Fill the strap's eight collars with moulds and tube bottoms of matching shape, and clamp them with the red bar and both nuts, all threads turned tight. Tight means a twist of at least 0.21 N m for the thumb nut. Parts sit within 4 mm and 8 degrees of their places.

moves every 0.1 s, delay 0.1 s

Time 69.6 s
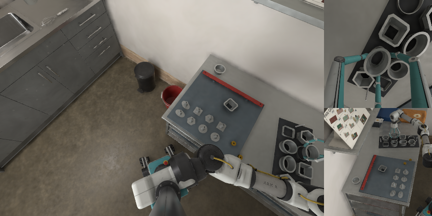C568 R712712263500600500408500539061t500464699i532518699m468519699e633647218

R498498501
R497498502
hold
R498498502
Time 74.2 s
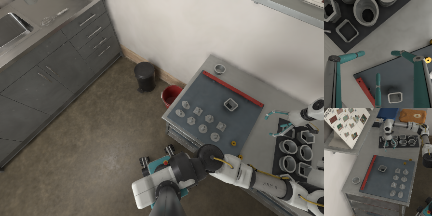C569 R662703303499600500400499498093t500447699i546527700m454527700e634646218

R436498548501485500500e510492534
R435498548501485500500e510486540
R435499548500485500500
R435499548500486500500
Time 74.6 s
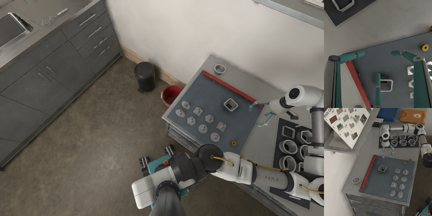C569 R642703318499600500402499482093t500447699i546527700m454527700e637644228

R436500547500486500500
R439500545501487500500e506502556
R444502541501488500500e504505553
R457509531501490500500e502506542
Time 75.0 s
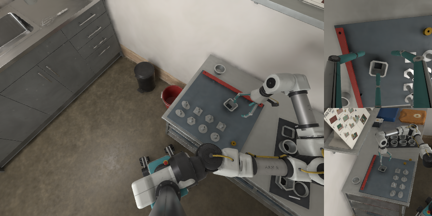C569 R623703332500600499405500468093t500447699i546527700m454527700e640642243

R471515520501493500500e501505527
R484515510
R493509503
hold
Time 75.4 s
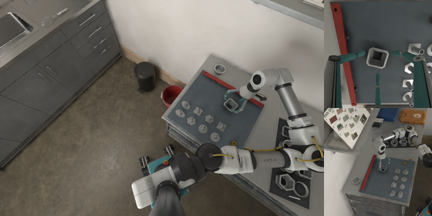C569 R614707339500600500408500461093t500447699i546527700m454527700e640643254

hold
hold
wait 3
R500499497
R501499496
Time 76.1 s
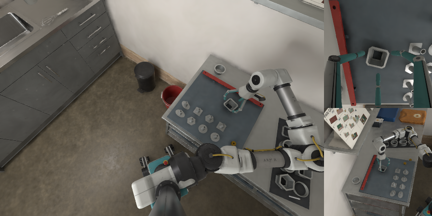C569 R614708339500600500408500460093t500447699i546527700m454527700e640644254

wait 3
R499498499
hold
hold
R499507499
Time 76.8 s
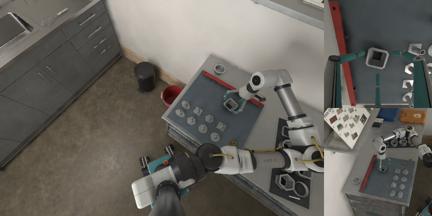C569 R614708339500600500408500460093t500447699i546527700m454527700e640644253

R499519499
R499529499
R499532499
R499525499
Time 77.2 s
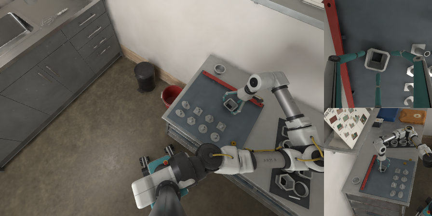C569 R614714339500600500408500460093t500447699i546527700m454527700e640643253

hold
R500505499500500500500
Rt500501500i499500500m501499500
Rt500507500i494497500m506496500
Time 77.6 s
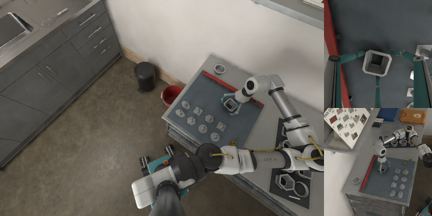C569 R614719339500600500408500460093t500447699i546527700m454527700e640643253

R499499499t500512500i490494500m510494500
Rt500512500i490494500m510494500
Rt500512500i490494500m510494500
Rt500512500i490494500m510494500
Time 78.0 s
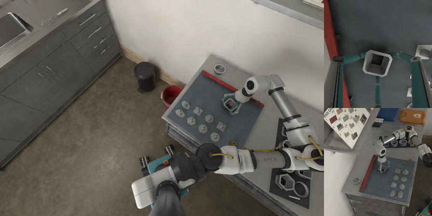C569 R614719339500600500408500460070t500459699i536521700m464521700e640643253

Rt500501499i497498499m503498499
Rt500503499i491494498m508496498
Rt500507498i485491497m513493497
Ri486493497
Rt500508499m512495498
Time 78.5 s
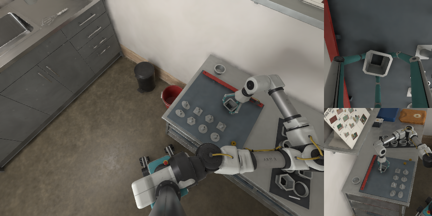C569 R614719339500600500408500460065t500462699i535520700m466519699e640643253

hold
Rm513495498
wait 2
R499485499e500503501
R500472498e500503500
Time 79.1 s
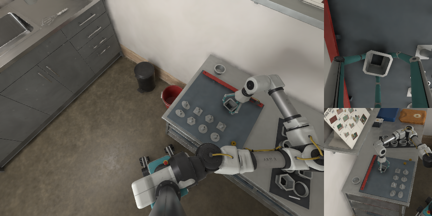C569 R614719339500600500408500460065t500463699i535520700m466519699e640643253

R501458498500498500500e500502501
R505451495500496500500e500499499
R515451490500494500500e500498492
R528456484500493500500e499494483
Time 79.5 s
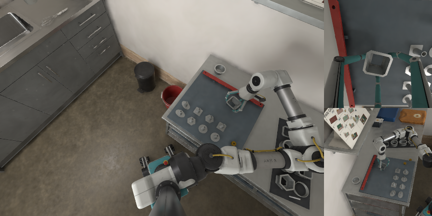C569 R615707338500600500409500458065t500463699i535520700m466519699e640644253

R545469476500492500500i487494498m513496498e497485470
R557481470500491500500e496485462
R565491466500491500500
R569495464500491500500
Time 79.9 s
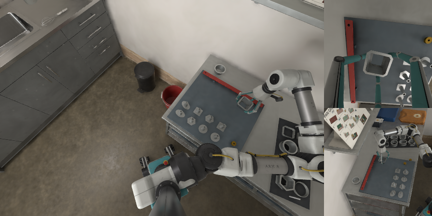C569 R628698332500600500413500451065t500463699i535520700m466520699e640640245

R571498463500491499500
R571499463500490499500e495501473
R571499463500490499500e496503479
R570499463500490499500e497504484
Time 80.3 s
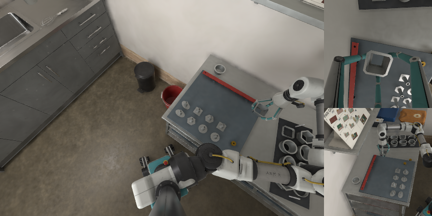C569 R650698321499600500419500442065t500463699i535520700m467520699e638638234

R570499463500490499500
R570498463500490499500
R570498463500490499500i486494497m513495497
R569499464500490499500
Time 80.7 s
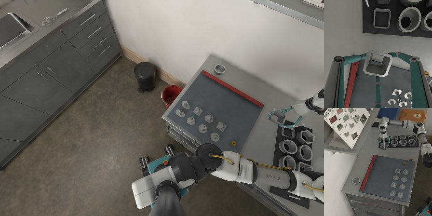C569 R672698310499600500425500434065t500463699i535520700m467520699e636639229

R569501464500490499500e503503512
R566506466500491499500
R556517471500491499500
R543529477500492499500
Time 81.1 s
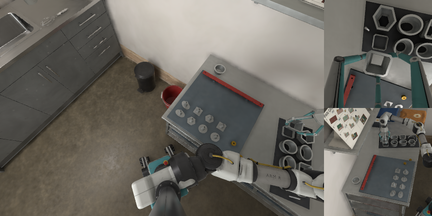C569 R694699299499600500432500426065t500463699i535521699m467520699e637639230

R526535486500494499500
R514534492500496499500
R505524497
hold
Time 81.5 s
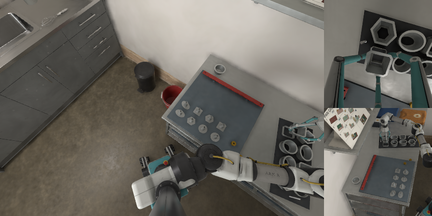C569 R703709295499600500437500422065t500463699i535521699m467520699e637642232

R499504500500499499500
hold
R498499499
hold
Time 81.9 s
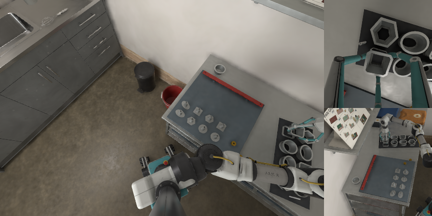C569 R704712295500600500438500421065t500463699i535521699m467520699e637644232

R498500500
R498506501497500501500t500505499i485495497m514496498
R499513502495499502500
R499517502
R499517502
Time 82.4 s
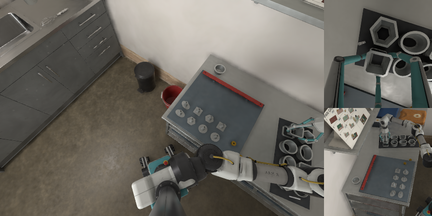C568 R703713295499600498438498421065t500463699i535521699m466520699e638644234

R499515500
R498513500t500504499i489496498m511497498
R498510500t500501500i496498500m504499500
Rt500499500i501500500m499500500
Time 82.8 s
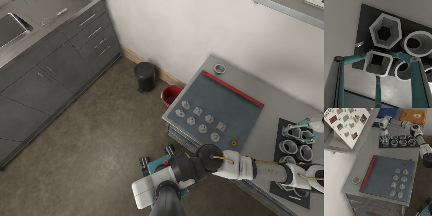C569 R703719295498600496439495421065t500463699i535521699m466521699e638646236

R498501500500500500500t500498500i501501500m499501500
Rt500497500i501501500m498501500
Rt500497500i501501500m498501500
Rt500492501i504502500m496502500
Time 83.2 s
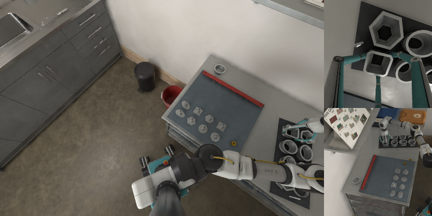C569 R703720295498600496439496421069t500462698i537522700m464522700e638647235

Rt500485501i509505500m491505500
Rt500484501i510505500m490505500
Rt500492500i506503500
hold
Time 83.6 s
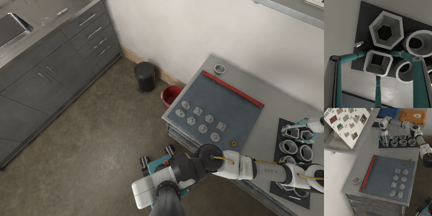C569 R703721295498600496439495421091t500447700i545527700m456526700e638647236

Rt500501500
Rt500501500
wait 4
R498499501
hold
hold
R498486500e503501510
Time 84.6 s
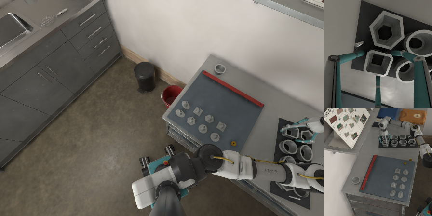C569 R703721295498600496439495421096t500446699i547528700m453527700e638647236

R498473500
R495460504500501500500
R491455509500502500500t500502500i499499500m501499500
R481458521500503500500t500505500i495496500m506496500
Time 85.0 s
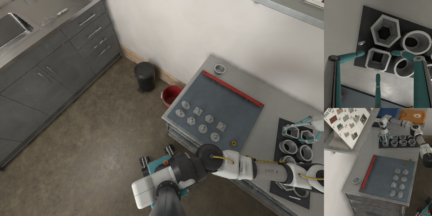C569 R703713296498600496439495421096t500446699i547528700m453527700e638645236

R471466534500504500500t500502500i499499500m501499500
R461478546500504500500e503496522
R455488554500505500500
R452495558501505500500t500499500
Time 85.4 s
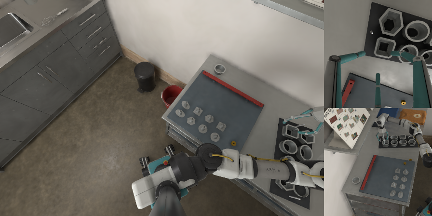C569 R695703306498600496435495424091t500448699i545526700m455526700e638639239

R451498559501505500500
R451499559501505500500e503505534
R450499559501505500500e503506539
R450498559501505500500e502507542
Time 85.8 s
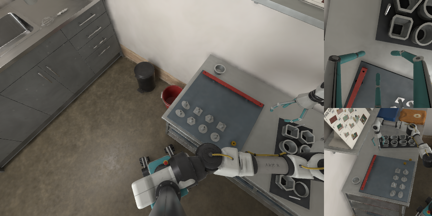C569 R680703324498600496431496427092t500448699i545526700m455526700e639640246

R450499559501505500500e500506543
R451498559501505500500e499508548
R451499559501505500500
R451498559501505500500
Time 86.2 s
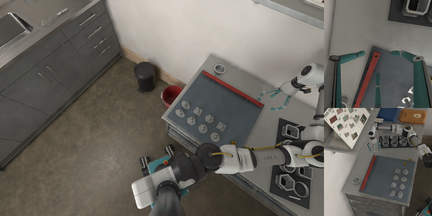C569 R665703343498600497428497431092t500448699i545526700m455526700e639641257

R451499559501505499500
R450499559501505499500
R450499559501505499500
R451499558501505500500
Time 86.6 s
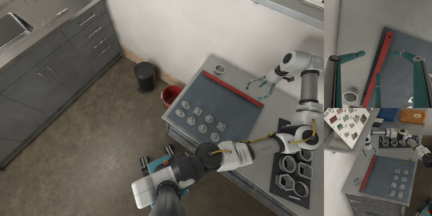C569 R650703362499600498424498435092t500448699i545526700m455526700e638644273

R451499558501505500500
R451499558501505500500
R451498558501504499500
R451498558501505499500
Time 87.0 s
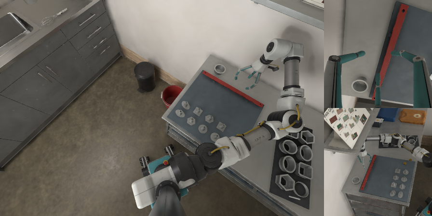C569 R635703380499600498421498439092t500448699i545526700m455526700e632648290

R451498558501505499500
R450498558501505499500e456507563
R451499557501505499500
R454502554501504499500
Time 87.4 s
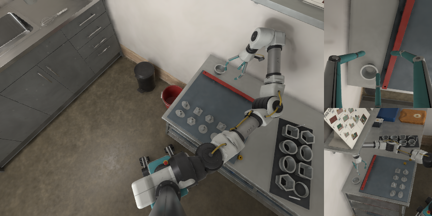C569 R621703398499600499417498444092t500448699i545526700m455526700e621652309

R459507547501504499500
R470516533501503499500
R482521519
R492518508
